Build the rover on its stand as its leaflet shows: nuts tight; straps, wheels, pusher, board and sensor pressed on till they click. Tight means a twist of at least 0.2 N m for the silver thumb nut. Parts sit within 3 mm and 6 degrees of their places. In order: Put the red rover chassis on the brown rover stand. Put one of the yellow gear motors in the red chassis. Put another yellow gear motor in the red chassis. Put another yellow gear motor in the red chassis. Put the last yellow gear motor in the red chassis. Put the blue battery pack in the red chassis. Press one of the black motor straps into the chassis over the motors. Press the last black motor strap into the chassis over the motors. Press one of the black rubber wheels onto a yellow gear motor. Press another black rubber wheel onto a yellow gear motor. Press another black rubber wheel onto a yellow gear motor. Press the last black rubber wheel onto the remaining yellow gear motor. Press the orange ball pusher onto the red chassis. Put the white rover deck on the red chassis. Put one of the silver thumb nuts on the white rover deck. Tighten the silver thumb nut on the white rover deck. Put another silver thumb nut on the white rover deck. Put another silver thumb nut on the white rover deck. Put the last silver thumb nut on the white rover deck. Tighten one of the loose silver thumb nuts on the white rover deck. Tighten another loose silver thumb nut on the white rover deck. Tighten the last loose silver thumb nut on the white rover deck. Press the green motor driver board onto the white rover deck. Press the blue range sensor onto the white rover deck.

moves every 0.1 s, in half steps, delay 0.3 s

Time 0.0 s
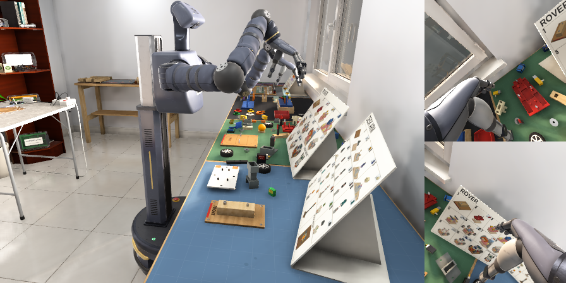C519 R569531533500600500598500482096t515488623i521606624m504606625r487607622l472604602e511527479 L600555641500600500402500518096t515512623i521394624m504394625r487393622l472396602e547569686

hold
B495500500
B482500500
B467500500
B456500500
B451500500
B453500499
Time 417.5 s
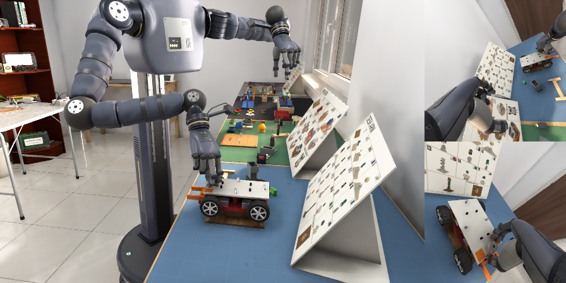C519 R497590431499600500542500409034t515523624i525571625m506572625r490543559l478541553e408548447 L558528507501600500476500597046t515495624i515412625m506456574r490460566l478461560e577492607

R497500498503400499500r500499505l500500502e480416445
R499498497501412498500r500500502e504414444
R500496493501424498500r500500502e518416448
R499498494503430499500e532426456
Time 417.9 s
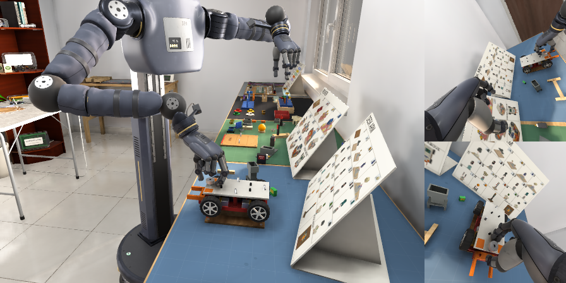C519 R496590432498600500597502474037t515520625i524572625m506573625r490540564l478540558e394527432 L558528507501600500476500597046t515495624i515412625m506456574r490460566l478461560e577492607

R499498494503434499500e533448469
R501498494501434498500
R502500497500432500500
R501500498500422500500
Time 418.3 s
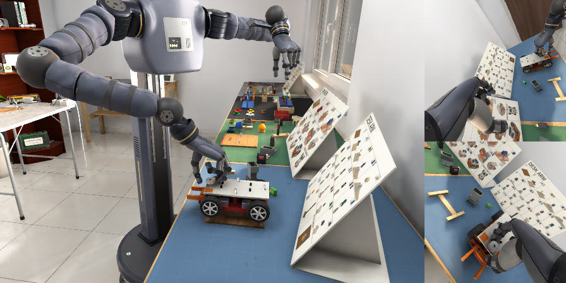C519 R496590431499600499598501522037t515520625i524572625m506573625r490540566l478539559e398515424 L559528507501600500476500597046t515495624i515412625m506456574r490460566l478461560e577492607

R501498498501408498500
R503498499503400499500e584512497
R503500499500398500500
R503500499499396502500
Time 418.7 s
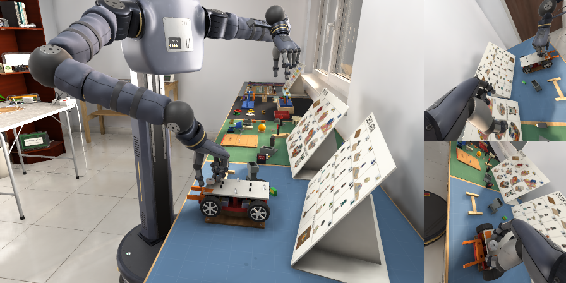C519 R496590430500600499571501571037t515521625i524572625m506573625r490540566l478539559e407514422 L558528507501600500476500597046t515495624i515412625m506456574r490460566l478461560e577492607

R502500501499396502500e601496508
R502500501499396502500
R501500498497396501500
R501500498497394501500e577486517
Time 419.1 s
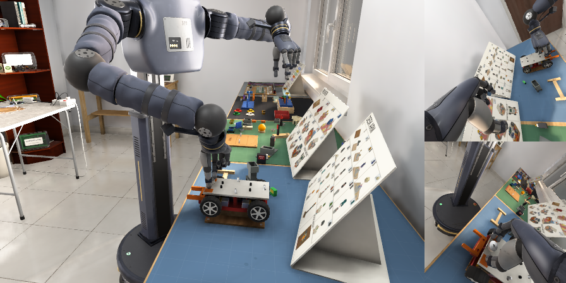C519 R497590430501600500501500600037t515521625i524572625m506573625r490540566l478539559e425516422 L559528507501600500476500597046t515495624i515412625m506456574r490460566l478461560e577492607

R501500498496394502500
R501500498496396502500
R500500500497398501500
R500500500497420501500e522482502
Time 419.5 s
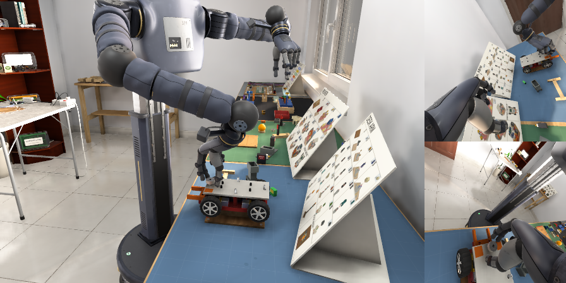C519 R497589431501600501430500571037t515521625i524572625m506573625r490540566l478539559e444514425 L559528507501600500476500597046t515495624i515412625m506456574r490460566l478461560e577492607

R500504500499452502500
R501504498499478502500
hold
hold
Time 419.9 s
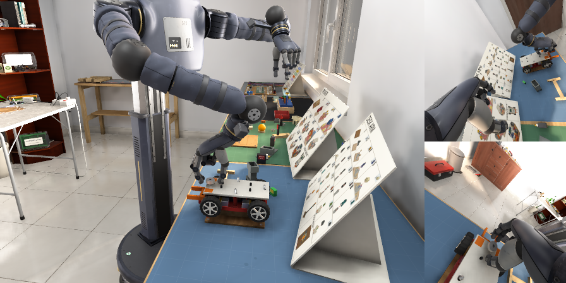C519 R497590431500600500401500514037t515521625i524572625m506573625r490540566l478539559e451511427 L558528507501600500476500597046t515495624i515412625m506456574r490460566l478461560e577492607

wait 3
Rt500509500i500492500m500492500
Rt500504499i500498500m500498500
R498498499500502500500t501515496i499493498m500494498r500501498l501500499
Rt500505500i500495500m500495500r500501500l501500500
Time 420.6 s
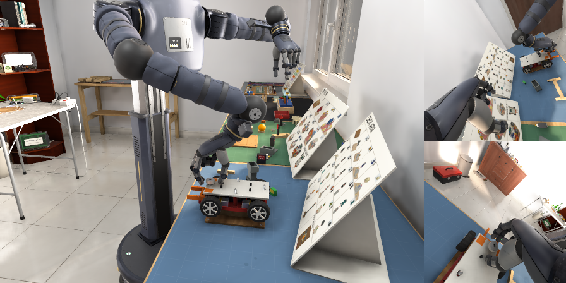C519 R497590431500600500400500508037t515521625i524572625m506573625r490540566l478539559e453510427 L559528507501600500476500597046t515495624i515412625m506456574r490460566l478461560e577492607

R500500500500506500500t499501501i500496501m500496501
R499500502500514500500t499496501i500502501m500501501r500500501
R500500500501532498500t501510496i499497498m500496497r500500499l500500499
R501500498500550500500t502522492i498490496m500490495r500500497l500500497
